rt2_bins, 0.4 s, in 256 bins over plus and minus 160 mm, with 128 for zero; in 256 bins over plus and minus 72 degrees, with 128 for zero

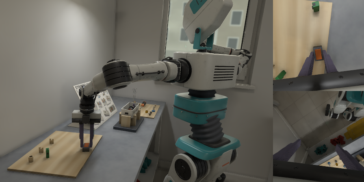R 319 -320 309, 0 0 -100, 0 100 0, 128. L 266 540 37, 0 0 -100, -47 -88 0, 31. Base. Camera -560 860 486, 79 -57 -20, -58 -82 6

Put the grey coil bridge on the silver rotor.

0 128 128 128 128 128 128 0 142 102 160 127 129 111 255 128 128 128
